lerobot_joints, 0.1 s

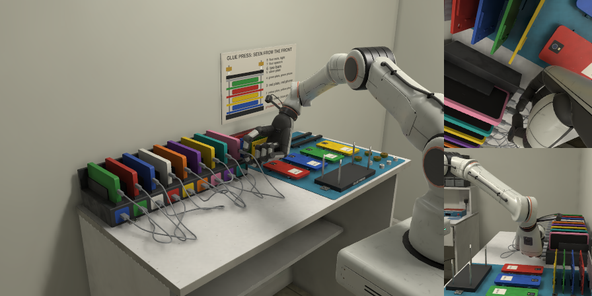R joints 19 64 52 7 106 27, 748 -3 94, -2 99 -13, -6 -13 -99, 0, tips 24 53 154, 26 81 156, 9 64 89, -14 60 80, -31 59 72. Torso joints 518. Base. Camera -288 748 572, 79 -51 -34, -55 -84 -2
{"j1.pos": 19.4, "j2.pos": 63.7, "j3.pos": 52.2, "j4.pos": 7.3, "j5.pos": 105.9, "j6.pos": 27.1, "grip.pos": 0, "thumb_x.pos": 24.4, "thumb_y.pos": 53.3, "thumb_z.pos": 153.8, "index_x.pos": 25.8, "index_y.pos": 81.0, "index_z.pos": 155.7, "middle_x.pos": 9.0, "middle_y.pos": 64.0, "middle_z.pos": 89.4, "ring_x.pos": -14.2, "ring_y.pos": 60.2, "ring_z.pos": 79.9, "little_x.pos": -31.1, "little_y.pos": 59.0, "little_z.pos": 72.0, "t1.pos": 518.3, "forward.pos": 0.0, "left.pos": 0.0, "turn_left.pos": 0.0}

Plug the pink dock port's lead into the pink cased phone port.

{"j1.pos": 19.5, "j2.pos": 64.5, "j3.pos": 51.0, "j4.pos": 7.4, "j5.pos": 106.8, "j6.pos": 26.9, "grip.pos": 0, "thumb_x.pos": 25.5, "thumb_y.pos": 60.6, "thumb_z.pos": 150.7, "index_x.pos": 26.9, "index_y.pos": 74.0, "index_z.pos": 152.4, "middle_x.pos": 9.0, "middle_y.pos": 63.4, "middle_z.pos": 89.7, "ring_x.pos": -14.6, "ring_y.pos": 59.8, "ring_z.pos": 80.0, "little_x.pos": -30.5, "little_y.pos": 58.8, "little_z.pos": 72.3, "t1.pos": 518.4, "forward.pos": 0.1, "left.pos": 0.0, "turn_left.pos": 0.0}
